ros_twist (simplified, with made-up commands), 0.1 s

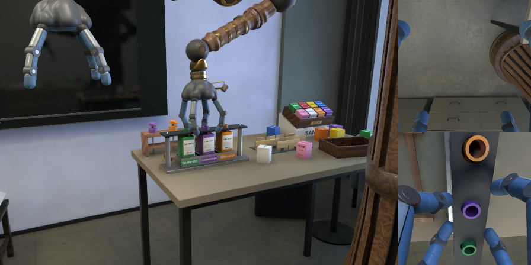R 549 -240 139, -8 5 -100, -16 99 6, 73, tips 0 -36 177, 62 0 178, 1 57 178, -36 -1 178. L 651 265 360, 0 0 -100, 13 -99 0, 195, tips 0 110 179, 110 0 179, 0 -110 179, -110 0 179. Base. Camera -4 834 418, 45 -86 -24, -89 -46 0

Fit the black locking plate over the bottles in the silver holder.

right_twist: {linear: {x: -0.007, y: 0.001, z: -0.018}, angular: {x: 0.10, y: 0.01, z: 0.00}}
right_gripper: {position: 0.057}
right_thumb: {thumb_x: 0.000, thumb_y: 0.000, thumb_z: 0.000}
right_index: {index_x: 0.000, index_y: 0.000, index_z: 0.000}
right_middle: {middle_x: 0.000, middle_y: 0.000, middle_z: 0.000}
right_ring: {ring_x: 0.000, ring_y: 0.000, ring_z: 0.000}
left_twist: {linear: {x: 0.000, y: 0.000, z: 0.000}, angular: {x: 0.00, y: 0.00, z: 0.00}}
left_gripper: {position: 0.195}
left_thumb: {thumb_x: 0.000, thumb_y: 0.000, thumb_z: 0.000}
left_index: {index_x: 0.000, index_y: 0.000, index_z: 0.000}
left_middle: {middle_x: 0.000, middle_y: 0.000, middle_z: 0.000}
left_ring: {ring_x: 0.000, ring_y: 0.000, ring_z: 0.000}
cmd_vel: {linear: {x: 0.000, y: 0.000}, angular: {z: 0.00}}
